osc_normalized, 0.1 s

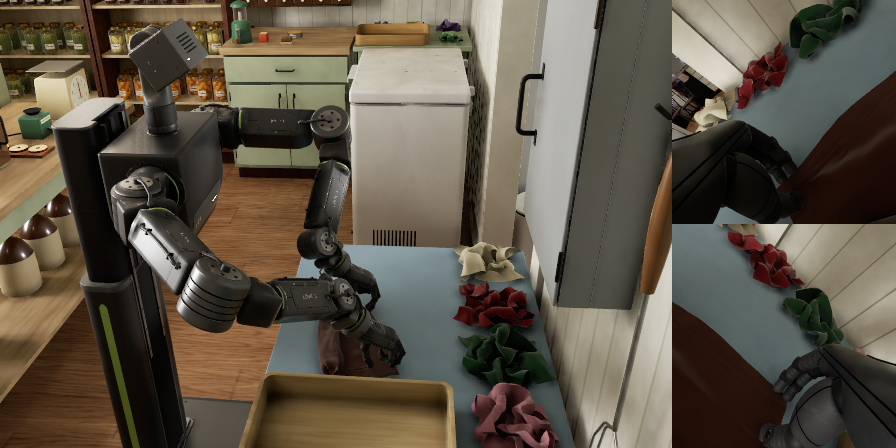R 529 -196 785, 0 0 -100, 96 26 0, 31, tips 12 18 104, 20 61 105, 6 61 105, -8 34 56, -18 33 50. L 472 -5 785, 0 0 -100, -96 -28 0, 15, tips 12 -25 104, 20 -53 105, 5 -54 105, -8 -33 55, -18 -33 50. Base. Camera 596 -1253 1675, -13 87 -47, 99 13 -3

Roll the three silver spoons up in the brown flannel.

[-0.008, -0.003, 0.002, 0.000, 0.000, 0.000, 0.16, 0.000, 0.000, 0.000, 0.000, 0.000, 0.000, 0.000, 0.000, 0.000, 0.000, 0.000, 0.000, 0.000, 0.000, 0.000, -0.006, -0.002, 0.002, 0.000, 0.000, 0.000, 0.49, 0.000, 0.007, 0.000, 0.000, -0.008, 0.000, 0.000, -0.007, 0.000, 0.000, 0.000, 0.000, 0.000, 0.000, 0.000, 0.000, 0.000, 0.000]
